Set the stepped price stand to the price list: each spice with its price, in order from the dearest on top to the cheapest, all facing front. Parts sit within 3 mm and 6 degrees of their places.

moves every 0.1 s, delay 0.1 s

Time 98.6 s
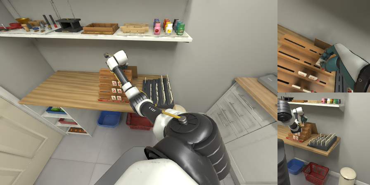C546 R461613422475597508511495599002t515538624i524555625m506555625r490543556l478542551e503600327 E455546

R500506498
hold
R500499498
hold
hold
R500498498500501499500
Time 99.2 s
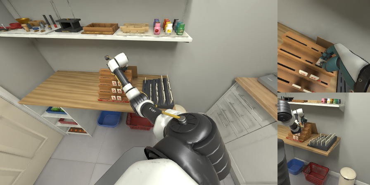C546 R460616422474596507509495599002t515538624i524555625m506555625r490543556l478542551e503602327 E455546

R498499497499503497500
R497500497499503496500t502510497i498493497m500495498
R498501497
R499502498500501499500
R500503498
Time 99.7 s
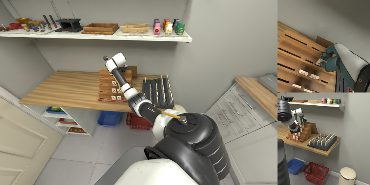C546 R460617422478597507512496599002t515538624i524554625m507555625r490543556l478542551e501600326 E455546

R501503498
R501504498
R500505498
R499507499
R499509499
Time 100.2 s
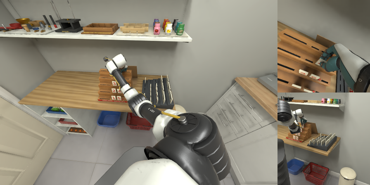C546 R460618422478597508512495599002t515538624i524554625m507555625r490543556l478542551e501601326 E455546

R499497499500500500500
hold
R500492498
hold
hold
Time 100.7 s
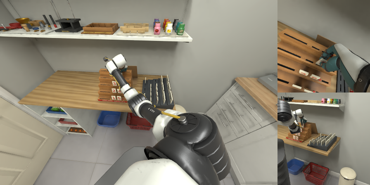C546 R460618422478597507512495599002t515538624i524554625m507555625r490543556l478542551e501601326 E455546

hold
R500494498
R500491498
R499491498
hold
hold
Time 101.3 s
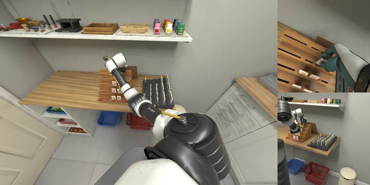C546 R460616422478597507512495599002t515538624i524554625m507555625r490543556l478542551e501601326 E455546

hold
R500498499500500499500
R499500499500500496500
R498501499499501492500t501512496i499495498
R496502498499502489500
R496502498499502489500
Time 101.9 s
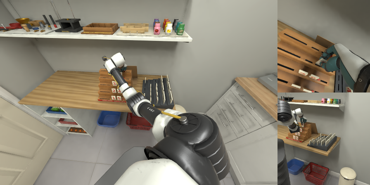C546 R460617422483598507513495599002t515538624i524554625m507555625r490543556l478542551e498599326 E455546

R497503498
R500502499500500497500
R501503499
R501504498500500500500
R500504498
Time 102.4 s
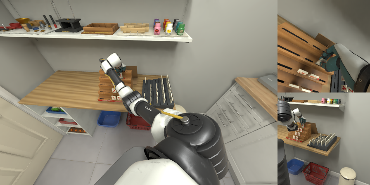C546 R459619422494600506514495599002t515538624i524554625m507555625r490543556l478542551e494596326 E455546

R500504498
R500504498
R500504498
R500503498
hold
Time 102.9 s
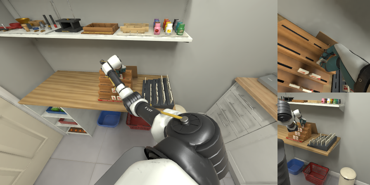C546 R459622422493600506514495599002t515538624i524554625m507555625r490543556l478542551e495597325 E455546

R500501499
hold
hold
R500498499500500500500
hold
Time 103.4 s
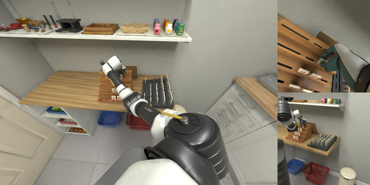C546 R459623422494600506514494599002t515538624i524554625m507554625r490543556l478542551e495598326 E455546

hold
hold
Rt501509497i499496499m499497499
Rt501504499i500499500m500499500
R501499499t500499500i500501500m500501500
Rt500497500i500503500m500503500
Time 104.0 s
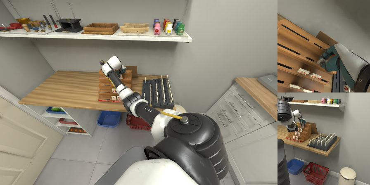C546 R459623422494600507514494599002t515537624i524554625m507554625r490543556l478542551e495598326 E455546

Rt500496500i500505500m500505500
Ri500504500m500505500
hold
Rt500500499m501506501
Rt500501500m501507502
